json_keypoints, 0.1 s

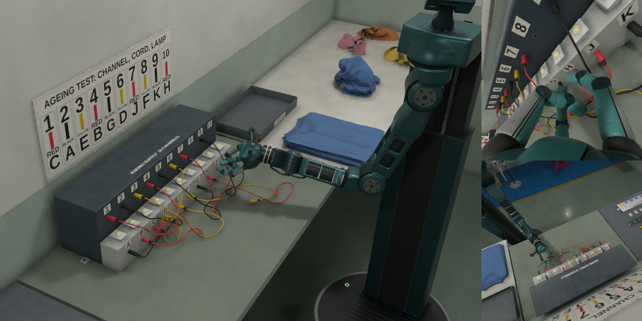R 306 -557 895, 29 -83 -48, -22 43 -87, 27, tips 0 30 107, 15 9 152, -16 9 152. Base. Camera 1710 464 2009, -70 -47 -53, -57 82 3
{"arm": {"points": [271.9, -457.7, 953.0, 311.6, -567.3, 915.9, 301.0, -547.1, 874.8], "thumb": [0.0, 29.5, 106.8], "index": [15.3, 8.9, 152.1], "middle": [-15.8, 9.1, 152.1]}, "base": [0.0, 0.0, 0.000]}

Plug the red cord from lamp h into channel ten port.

{"arm": {"points": [256.9, -438.9, 955.0, 308.7, -546.5, 928.3, 296.3, -531.3, 885.1], "thumb": [0.0, 29.6, 106.7], "index": [15.5, 9.2, 151.6], "middle": [-15.6, 9.2, 152.1]}}
